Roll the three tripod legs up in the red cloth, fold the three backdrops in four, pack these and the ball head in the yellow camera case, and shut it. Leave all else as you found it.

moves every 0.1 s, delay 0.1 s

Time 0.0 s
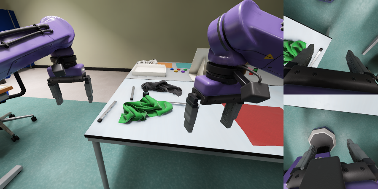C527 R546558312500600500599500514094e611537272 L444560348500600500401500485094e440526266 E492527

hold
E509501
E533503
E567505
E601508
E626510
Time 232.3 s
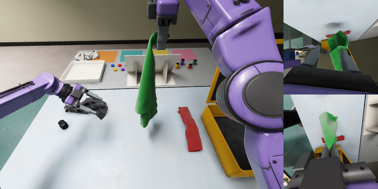C545 R519549350500600500494500600007e548537283 L453618343581558493528472592060e376573270 E509546

L509508501488490487500
L509508501489489487500
L510509502489489487500
L510508502489489488500
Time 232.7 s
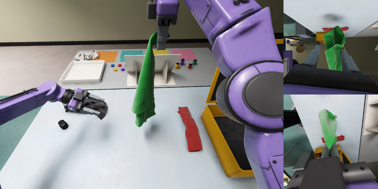C545 R519549350500600500494500600007e548537283 L457621343590543497512483598060e376574270 E509546

L510508502489490488500
L509507501490491490500
L507506501492493492500
L505504500495496495500
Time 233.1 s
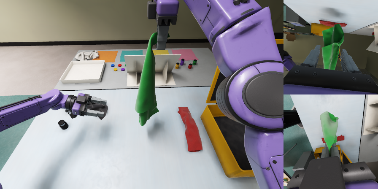C545 R519549350500600500494500600007e548537283 L460623344595531503498495600060e376576271 E509546

L503502500498498497500
hold
hold
L500500500
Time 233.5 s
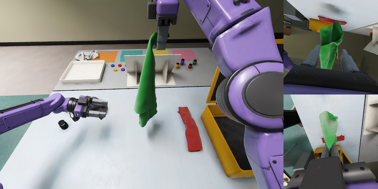C545 R519549350500600500494500600007e548537283 L461624344596526505495500600060e377576271 E509546

hold
hold
hold
hold
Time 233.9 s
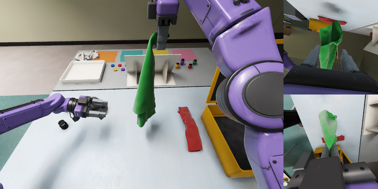C545 R519549350500600500494500600007e548537283 L461624344596526505495499600060e377576271 E509546

hold
hold
hold
hold
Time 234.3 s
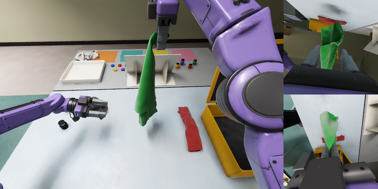C545 R519549350500600500494500600007e548537283 L461624344596526505495499600060e377576271 E509546

hold
hold
hold
hold
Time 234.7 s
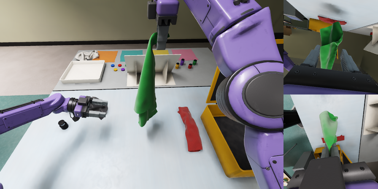C545 R519549350500600500494500600007e548537283 L461624344596526505495499600060e377576271 E509546

hold
hold
hold
hold
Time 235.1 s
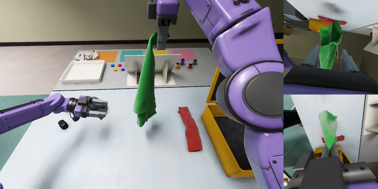C545 R519549350500600500494500600007e548537283 L461624344596526505495499600060e377576271 E509546

hold
hold
hold
hold
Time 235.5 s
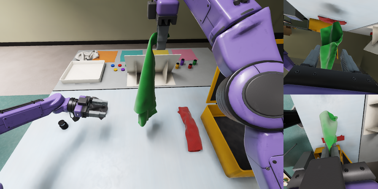C545 R519549350500600500494500600007e548537283 L461624344596526505495499600060e377576271 E509546

hold
hold
hold
hold
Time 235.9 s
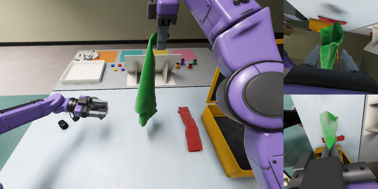C545 R519549350500600500494500600007e548537283 L461624344596526505495499600060e377576271 E509546

hold
hold
hold
hold
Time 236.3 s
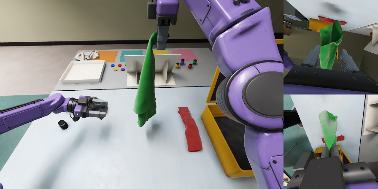C545 R519549350500600500494500600007e548537283 L461624344596526505495499600060e377576271 E509546

hold
R500498500 L500498500
R500493500e498494500 L500493500e500496499
R500484500e499485500 L500484500e500487499
R500474500e498477500 L500474499e499478499
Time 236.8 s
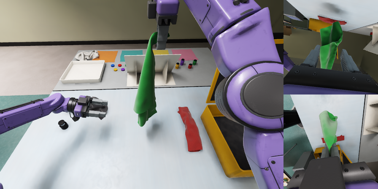C545 R519549350500600500494500600007e547537283 L461624344596526505495499600060e376576271 E509546

R500467500e495472499 L500467499e499472498
R500464499e495471499 L501464499e499470498
R500465500e497470499 L500466500e500469499
R500471500e501470500 L500472500e501469501
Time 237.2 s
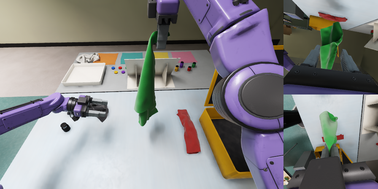C545 R519549350500600500494500600007e546536283 L461624344596526505495499600060e376576270 E509546

R500480501e506475501 L500481500e501475503
hold
hold
hold
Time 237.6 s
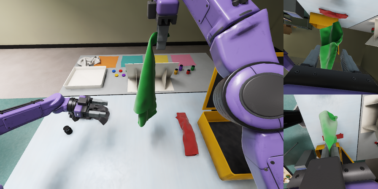C545 R519549350500600500494500600007e547537283 L461625344596526505495499600060e376577271 E509546

hold
hold
hold
hold
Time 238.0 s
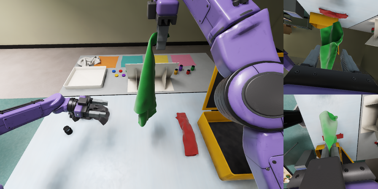C545 R519549350500600500494500600007e547537283 L461625344596526505495499600060e377577271 E509546

hold
L502504502
L505510504500500499500
L510521508500500498500
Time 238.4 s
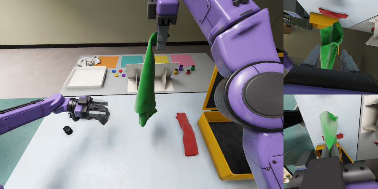C545 R519549350500600500494500600007e547537283 L461625345596526505495499600060e376577271 E509546

L516530513
L523539517499500497500
L528543519500500497500
L532544519500499496500
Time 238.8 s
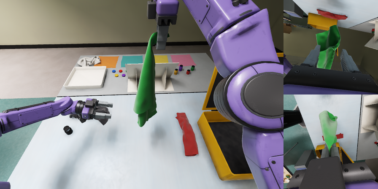C545 R519549350500600500494500600007e547537283 L466635349597523505495500600060e381578280 E509546

L534541518500499496500
L536537517500499496500
L538532516500499496500
L540526515500499496500
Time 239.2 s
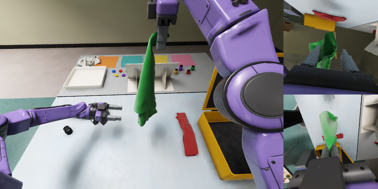C545 R519549350500600500494500600007e547537283 L477648355598519505495500600060e391584293 E509546

L542520513500499496500
L543513512500499496500
L544508511500499497500
L546504510501499497500
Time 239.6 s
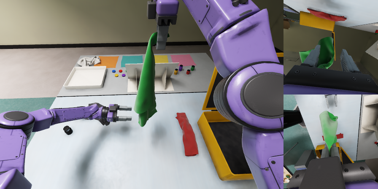C545 R519549350500600500494500600007e547537283 L491654359599514505495501600060e401592300 E509546

L548502509501499497500
L548501508500500497500
L544501506500500497500
L535500505
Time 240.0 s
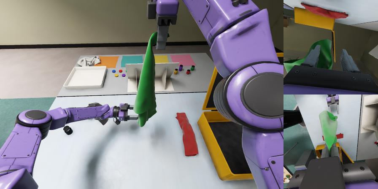C545 R519549350500600500494500600007e547537283 L506655362599510505495500600060e411597305 E509546

L524500502500499498500
L513499502500499499500
hold
hold
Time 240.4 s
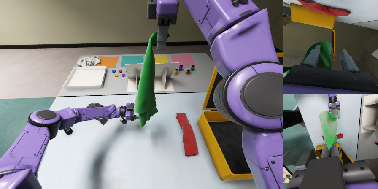C545 R519549350500600500494500600007e547537283 L514655363599508506494501600060e418600307 E509546

hold
hold
hold
hold
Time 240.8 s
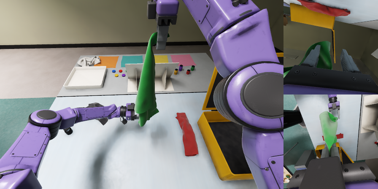C545 R519549350500600500494500600007e547537283 L514655363599509506494500600060e418600307 E509546

hold
hold
hold
hold
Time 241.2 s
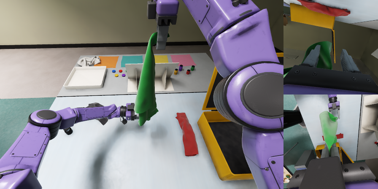C545 R519549350500600500494500600007e547537283 L514655363599509506494500600060e418600307 E509546

hold
hold
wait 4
L500503499500499499500
L500507498500497499503
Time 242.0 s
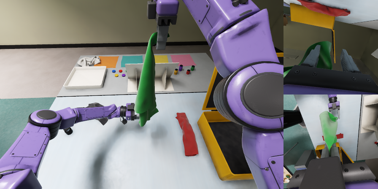C545 R519549350500600500494500600007e547537283 L514655363599509506494500600060e418600307 E509546

L499514497501493497500
L498520496501489496503
L498521496501486494500
L500519497501483494500
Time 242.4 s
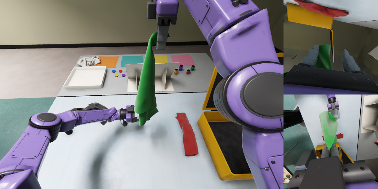C545 R519549350500600500494500600007e547537283 L514659362599506512488500599066e417603306 E509546

L506512499501481495500
L515506500501480497500
L527501501501480499500
L536499501500481500500
